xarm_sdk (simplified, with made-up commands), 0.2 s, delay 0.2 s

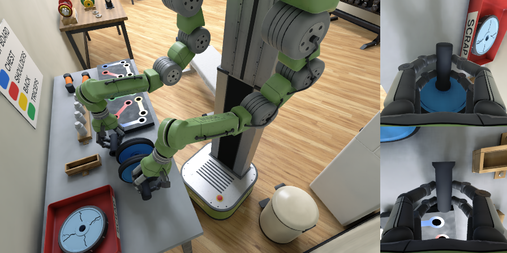R 488 -235 37, 5 10 -99, 88 -48 0, 26, tips 18 -20 146, 18 22 146, -18 22 146, -18 -20 146. L 518 45 82, 46 -20 -87, 80 -35 50, 23, tips 19 20 145, 18 -19 145, -18 -19 145, -18 20 145. Base. Camera 611 383 731, -45 -48 -75, -71 70 -3
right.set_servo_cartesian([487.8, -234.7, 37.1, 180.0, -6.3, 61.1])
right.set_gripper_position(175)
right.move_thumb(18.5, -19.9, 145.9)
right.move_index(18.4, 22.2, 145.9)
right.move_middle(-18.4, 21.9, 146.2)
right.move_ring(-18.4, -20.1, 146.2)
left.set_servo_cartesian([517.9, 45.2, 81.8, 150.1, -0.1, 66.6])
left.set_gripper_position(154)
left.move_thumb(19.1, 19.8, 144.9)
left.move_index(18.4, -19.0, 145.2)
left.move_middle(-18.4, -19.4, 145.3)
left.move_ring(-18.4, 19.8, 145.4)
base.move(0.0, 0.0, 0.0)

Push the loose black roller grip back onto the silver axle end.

right.set_servo_cartesian([440.8, -227.9, 75.0, 179.9, -4.6, 64.5])
right.set_gripper_position(78)
right.move_thumb(18.5, -3.5, 139.4)
right.move_index(18.4, -1.9, 135.7)
right.move_middle(-18.4, -3.2, 135.9)
right.move_ring(-18.4, 3.3, 135.7)
left.set_servo_cartesian([517.8, 45.1, 81.9, 150.1, 0.0, 66.6])
left.set_gripper_position(52)
left.move_thumb(18.9, -19.3, 119.9)
left.move_index(17.4, 34.9, 99.2)
left.move_middle(-19.4, 34.6, 99.4)
left.move_ring(-19.4, -35.2, 99.4)
